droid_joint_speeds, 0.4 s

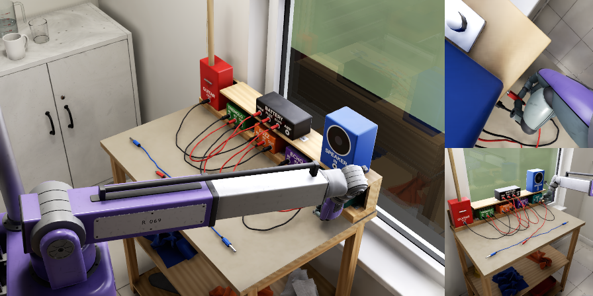R joints -3 82 280 28 -88 73, 780 181 888, -26 87 -41, 14 -39 -91, 0, tips 19 38 104, 19 57 103, 7 33 70, -8 29 64, -17 31 57. Torso joints 683. Base. Camera 146 -954 2053, 23 76 -61, 96 -29 0

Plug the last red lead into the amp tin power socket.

[-0.01, 0.01, 0.035, 0.01, -0.03, -0.01, 1.00, 0.000, 0.000, 0.000, 0.000, 0.000, 0.000, 0.000, 0.000, 0.000, 0.000, 0.000, 0.000, 0.000, 0.000, 0.000, 0.000, 0.000, 0.000, 0.000]
